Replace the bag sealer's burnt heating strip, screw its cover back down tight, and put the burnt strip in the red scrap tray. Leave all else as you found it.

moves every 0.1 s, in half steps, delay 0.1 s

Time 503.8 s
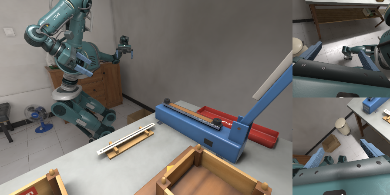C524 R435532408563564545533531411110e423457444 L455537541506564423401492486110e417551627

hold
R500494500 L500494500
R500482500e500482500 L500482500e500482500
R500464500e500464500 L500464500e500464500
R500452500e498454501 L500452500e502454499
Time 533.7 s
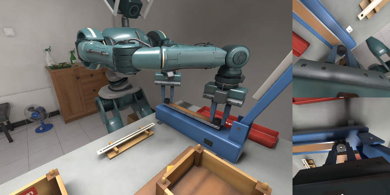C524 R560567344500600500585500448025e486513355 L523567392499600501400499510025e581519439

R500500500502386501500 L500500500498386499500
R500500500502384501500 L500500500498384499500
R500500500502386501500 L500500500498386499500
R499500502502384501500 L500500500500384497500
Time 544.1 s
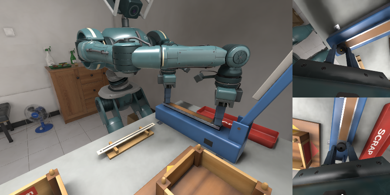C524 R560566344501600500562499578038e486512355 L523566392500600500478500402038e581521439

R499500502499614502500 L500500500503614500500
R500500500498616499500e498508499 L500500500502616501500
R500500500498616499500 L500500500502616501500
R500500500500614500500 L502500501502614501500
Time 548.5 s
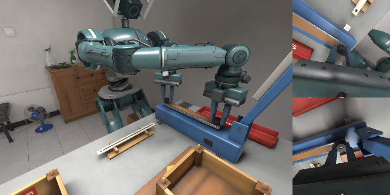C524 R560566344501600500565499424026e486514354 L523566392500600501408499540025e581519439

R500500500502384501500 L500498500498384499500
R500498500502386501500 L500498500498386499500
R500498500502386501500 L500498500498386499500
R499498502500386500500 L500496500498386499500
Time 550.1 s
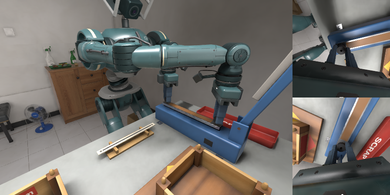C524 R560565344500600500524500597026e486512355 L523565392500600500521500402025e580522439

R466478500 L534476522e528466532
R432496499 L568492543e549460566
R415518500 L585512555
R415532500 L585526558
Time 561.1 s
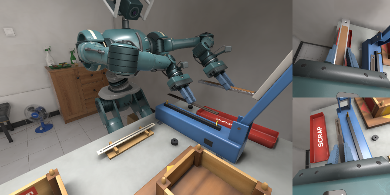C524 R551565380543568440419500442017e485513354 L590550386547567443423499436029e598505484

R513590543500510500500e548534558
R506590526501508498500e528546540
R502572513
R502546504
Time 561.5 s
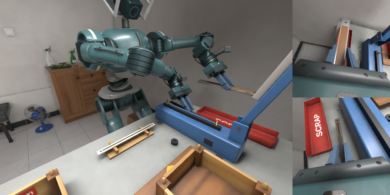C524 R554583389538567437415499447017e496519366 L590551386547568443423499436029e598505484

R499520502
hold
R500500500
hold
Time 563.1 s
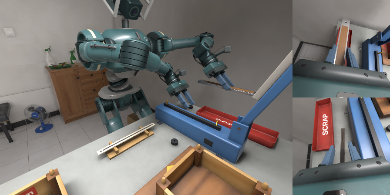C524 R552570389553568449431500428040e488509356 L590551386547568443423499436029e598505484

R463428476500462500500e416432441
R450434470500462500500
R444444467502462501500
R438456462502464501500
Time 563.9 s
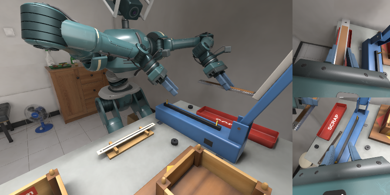C524 R528550375572568485480500402040e434494336 L590551386547568443423499436029e598505484

R423498455500462500500
R429504460502464501500
R437508466503466500500
R442514466501466498500
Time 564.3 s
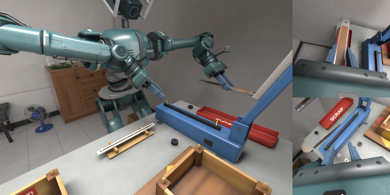C524 R514550367573568502503500400040e409496340 L590551386547568443423499436029e598505484

R444518467500466500500e420548534
R442522469500466500500e429560533
R435534468500464500500
R431544467500460500500
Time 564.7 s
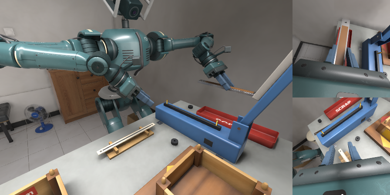C524 R501554360571568519526501403040e390506347 L590551386547568443423499436029e598505484

R438552470501460498500
R447562475501460498500
R459574483498460499500
R474572491498464499500
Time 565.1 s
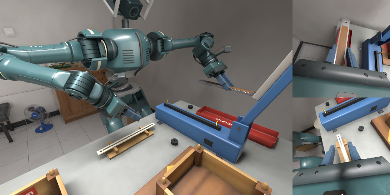C524 R488567354563567539552501414040e384512352 L590551386547568443423499436029e598505484

R487544497500480500500
hold
hold
hold
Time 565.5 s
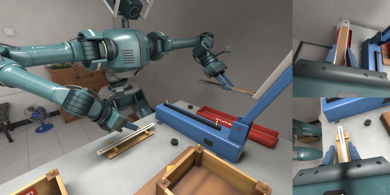C524 R486574353558567546562501421040e388512349 L590551386547568443423499436029e598505484

R501528498
R503554497498498499500
R503556497e522504484
R501538498e515502489
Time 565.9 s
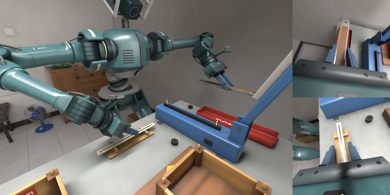C524 R486583353557568546563500422040e391514347 L590551386547568443423499436029e598505484

R500518500e507502495
Re501500498
hold
R500500500500500500460
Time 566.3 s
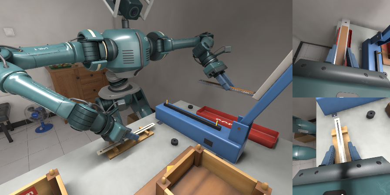C524 R486585353558568546563500422040e392513346 L590551386547568443423499436029e598505484

hold
hold
hold
hold
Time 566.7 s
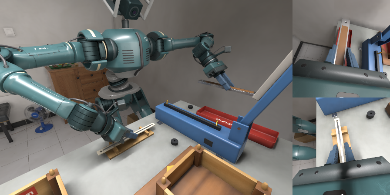C524 R486585353558568546563500422017e392514346 L590551386547568443423499436029e598505484

hold
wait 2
R500486500
R500472500500504500500
R510458501500516500500
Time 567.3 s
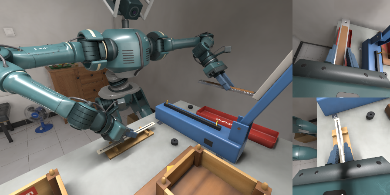C524 R486582352558568545562500421017e391513347 L590551386547568443423499436029e598505484

R523454501500530500500
R537456503499538502500
R546462508499540502500
R550468509500538500500
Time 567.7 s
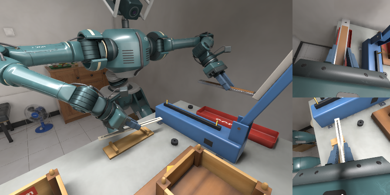C524 R492574353566568532544500410017e387512349 L590551386547568443423499436029e598505484

R552472508500538500500
R550476509500538500500e530490481
R550480509500536500500e535496478
R547484509500536500500e541498474
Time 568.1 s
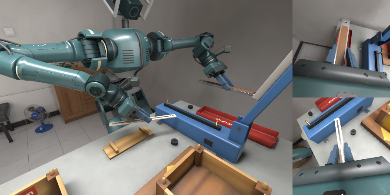C524 R504568355572568511516499401017e393510345 L590551386547568443423499436029e598505484

R546484508500536500500e548496472
R547484507500536500500e560496470
R550486506500538500500
R554484507501540498500
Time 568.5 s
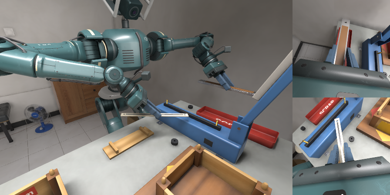C524 R513565357573568495494499400017e402509341 L590551386547568443423499436029e598505484

R554484507500542497500
R554486507498540499500
R553488509500540500500e617498485
R552490510500540500500
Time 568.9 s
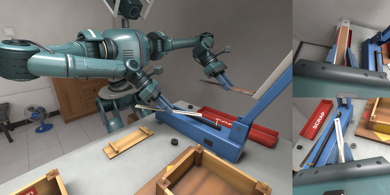C524 R525562359569568474465500406017e422511335 L590551386547568443423500436029e598505484

R553492512498540499500
R552496510500538500500
R552496510500538500500
R549500511498540499500e610504529
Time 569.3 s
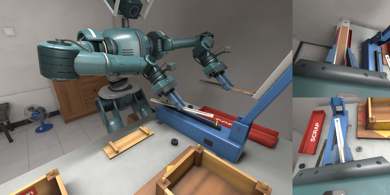C524 R537560361557568454437500422017e453512336 L590551386547568443423499436029e598505484

R546508511497538500500
R535510509499530502500
R516506506500514500500
hold
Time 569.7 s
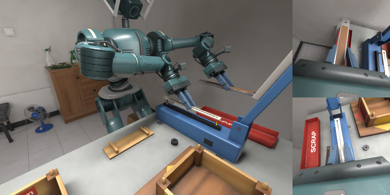C524 R545562363546568442422500437017e468514342 L590551386547568443423499436029e598505484

hold
R500500500500500500500
R501502498
R504502498
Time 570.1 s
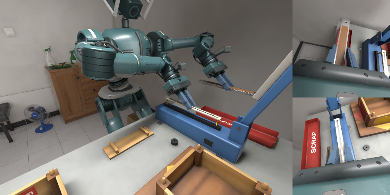C524 R545562363546567442422500437017e468514342 L590551386547568443423499436029e598505484

R506506500
R504510501
R500514500
R498516499
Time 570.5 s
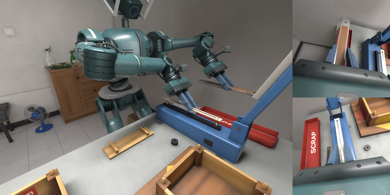C524 R545564363546567442422500437017e469515342 L590551386547568443423499436029e598505484

R500512500
hold
hold
R498500499
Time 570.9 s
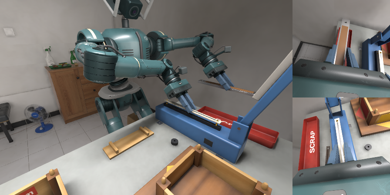C524 R545566363546567442422500437017e469516343 L590551386547568443423499436029e598505484

hold
R500508500
R500522500
R500524500500500500523
R500514500
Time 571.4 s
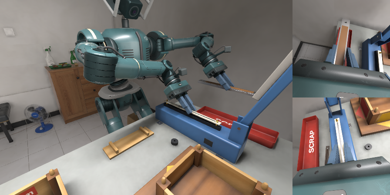C524 R545568363546567442422500437017e469518343 L590551386547568443423499436029e598505484

hold
hold
hold
hold
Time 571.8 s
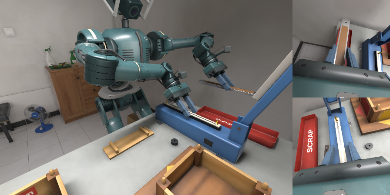C524 R545570363546567442422500437040e469519343 L590551386547568443423499436029e598505484

R500486500
R500462500
R492454493502496507500
R477468480507490519500
R465484470509484529503 L481504491
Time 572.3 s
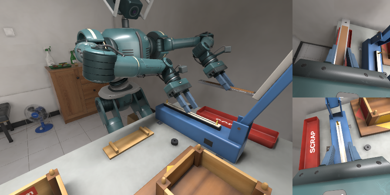C524 R545564362546568443423499436040e468515342 L590551386547568443423499436029e598505484

R461496466512480532500e445468478 L446514477
R459502465512480532500 L419520465
R458504463514480530500 L411522460
R458504466513478527500 L409522461e477506404
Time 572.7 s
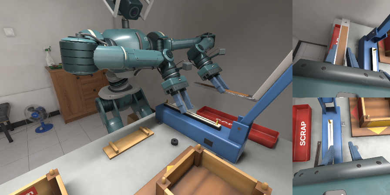C524 R537562356536582455434489426043e457509338 L581553382547568443423499436029e597506475

R458506466513478527500 L409522461e470506403
R458506466513478527503 L412522461501500498500e466512407
R458506463515476526500 L414524462e459516409
R458506463517476526500 L411522462498502499500e452520411
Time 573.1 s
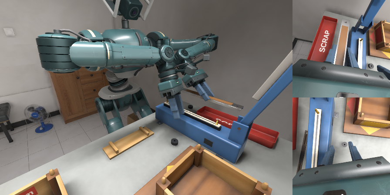C524 R527563348524593471451485414046e444507335 L560559373547568444423500436029e589509450

R456506465519476524500 L411522462e449518416
R458508466517474523500 L430518471
R458508466517474523500 L466510487
R461504466519476521500 L493500496
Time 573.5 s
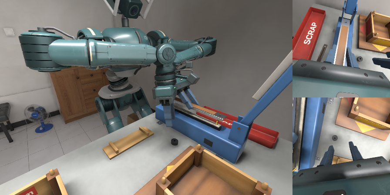C524 R518564341513598485468490406046e439507334 L544563367547567443423500436029e581512438

R459504467520476520500
R467504474515480516500
R484502488
R497502497
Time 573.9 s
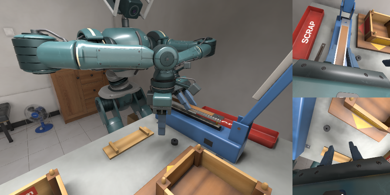C524 R510565335501600499485499401046e436507334 L543563366547567443423500437029e580512437

R500500500500500500500
hold
R500500500
L500502500500498500500
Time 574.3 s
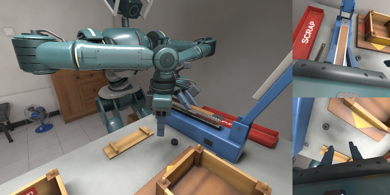C524 R510565334500600500486500401046e436508334 L543563366547568443423500437029e580512437

L502508501
L500512500
L500514500
L500514500
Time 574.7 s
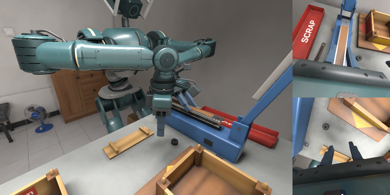C524 R510565334500600500486500401046e436508334 L544565366547568443423500436029e580513437

L500514500
L500512500
hold
hold
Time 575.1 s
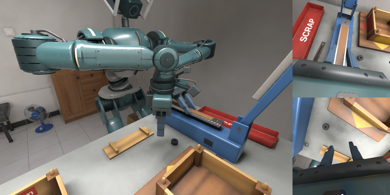C524 R510565334500600500486500401046e436508334 L544568366547568443423500436029e580515437

hold
L500510500
L500520500500500500521
L500516500
L500506500
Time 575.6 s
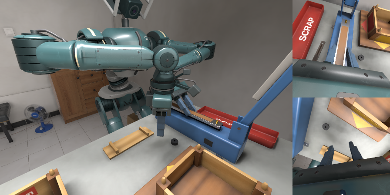C524 R510565334500600500486500401046e436508334 L544570366547568443423500436034e580516437

hold
R500500500500492500500 L500496500
R500500500500452500500 L500474500
R500500500502412501500 L502452504502498501500
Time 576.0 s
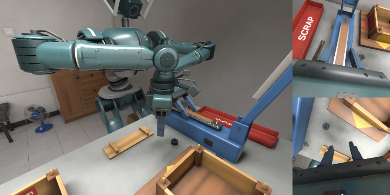C524 R510565334500600500488500401046e436508334 L544570366547568443423500436050e579517437

R500500500503390500500 L506460518501490511500
R500500500503384500500 L512484535503484524500
R500500500501386498500 L517502544504478530500
R502500501501386498500e502494501 L516510548504478530497e527512542
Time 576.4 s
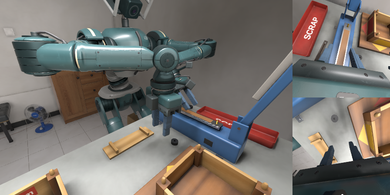C524 R510565334500600500565500424046e436509334 L545563371544574448429493430050e584515442

R500500500501386498500 L515514550505476528500e526508541
R500498500500384500500 L518516550506476529500
R500500500502386501500 L518516550508476528500
R500502500502386501500 L516518548507474525500
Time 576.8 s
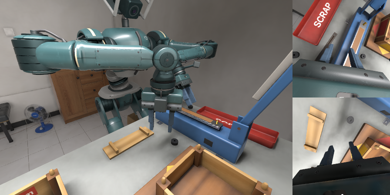C524 R510565334500600500599500487046e436508334 L548565380536583457443483420047e588516449

R500500500503384500500 L516516546507474525500
R500500500503384500500 L516516546507474525500
R500500500501386498500 L515516547509472523500
R505504504501394498500 L515516547512472523500
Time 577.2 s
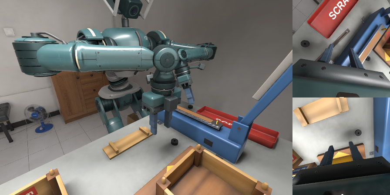C524 R510565334500600500576500565046e436509334 L552569390527591468463479410047e592520459

R527524521500426500500 L516518548513472522500
R555546540500462500500 L518518550511472520500
R570558550500482500500e574518509 L518518550511472520500
R564554548500488500500 L515516547513472519500
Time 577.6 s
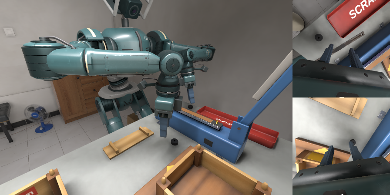C524 R516570339500600500530500595046e442512334 L555572401517596480485483403047e595523468

R540534530500492500500 L515516547514470517500
L515516547514470517500
R502502501 L515516547515470516500
L513516543515474516500
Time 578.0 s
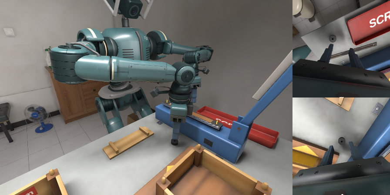C524 R525578345500600500524500597046e452515336 L559576412505600494511493401047e596525480

L509510529511484509500
L504502511503494503500
hold
hold
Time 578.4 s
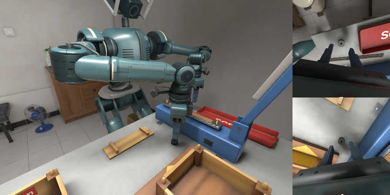C524 R525578345500600500524500597046e452515336 L561578417500600500521500402047e597525483

R500530500 L500534500
R500558500 L501564498e496520499
R500560500 L501564498
R500540500 L500544500
